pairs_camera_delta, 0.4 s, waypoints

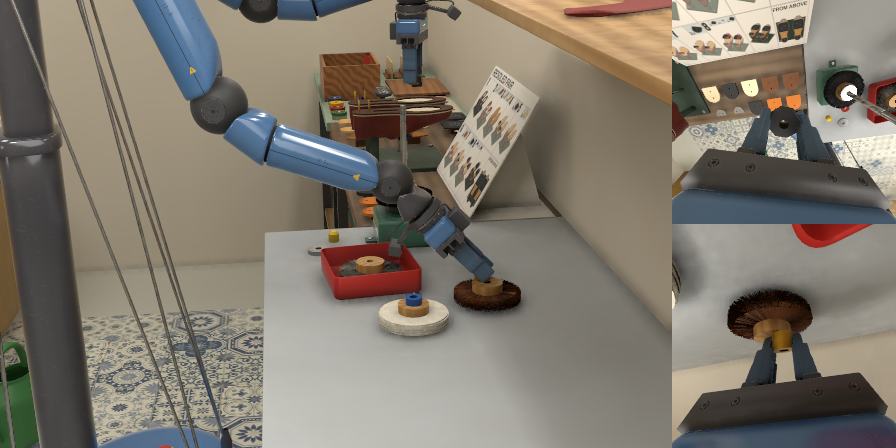R 257 78 1725, 73 67 15, 10 -32 94, 25. L 164 -318 2124, 3 95 32, -28 31 -91, 38. Base. Camera 682, -4 -95 -32

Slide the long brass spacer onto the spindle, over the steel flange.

R: position x=-11 y=-75 z=-1 rotation rx=+0.0 ry=-2.3 rz=-1.2 grip=-25 | L: position x=+0 y=+0 z=+0 grip=-9 | base forward=+0 left=+0 turn_left=+0.0
